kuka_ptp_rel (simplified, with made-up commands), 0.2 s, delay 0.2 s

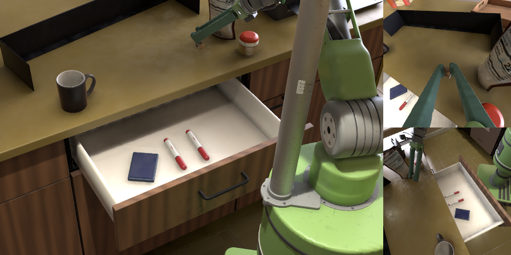R joints -19 56 79 70 38 70, 763 435 290, 19 68 -70, 96 -27 1, 19. Torso joints 107. Camera -936 221 1416, 73 10 -67, 16 -99 2

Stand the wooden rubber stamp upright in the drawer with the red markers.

PTP_REL {A1 1.20, A2 -4.17, A3 9.26, A4 4.85, A5 -0.87, A6 -8.10}
GRIP(9.8)
